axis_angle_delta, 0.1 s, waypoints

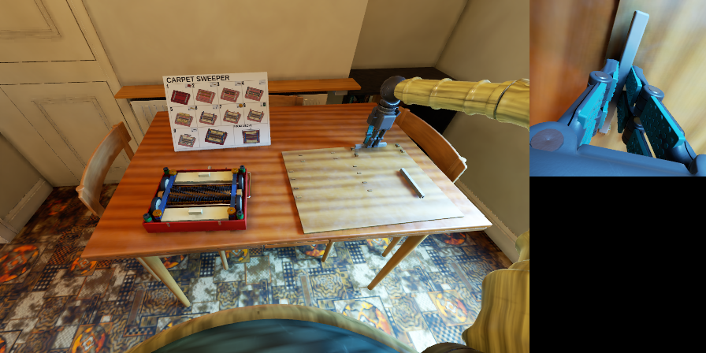R 834 -579 814, 1 1 -100, -100 3 -1, 11. Base. Head -8 44. Camera 132 -13 1374, 71 -10 -70, -15 -99 0

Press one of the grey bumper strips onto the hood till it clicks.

position: 0.0 0.0 1.0; rotation: -0.73 -0.68 -0.06 0.3; gripper: 0.0
base: 0.0 0.0 0.0
head: -0.2 0.0
